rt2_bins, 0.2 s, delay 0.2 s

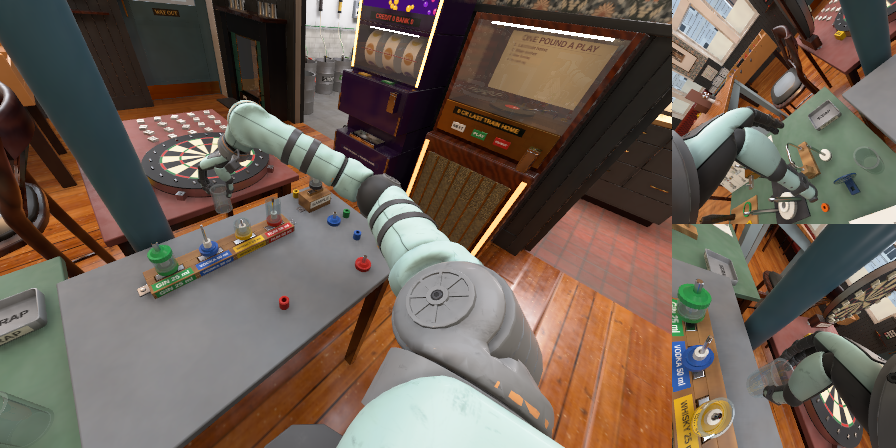R 612 -311 146, 0 0 -100, 92 40 0, 34, tips 13 16 104, 17 63 105, 3 63 105. L 516 205 284, 0 0 -100, -100 0 0, 81, tips 13 10 103, 18 -89 104, 3 -90 105. Base. Head -52 37. Camera 119 -69 515, 40 -63 -67, -78 -61 11

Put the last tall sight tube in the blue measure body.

0 115 151 138 129 128 146 193 128 128 128 128 128 128 128 128 128 128 128 128 128 128 128 0 128 128 128 128 128 128 128 128 128 128 128 128 128 128
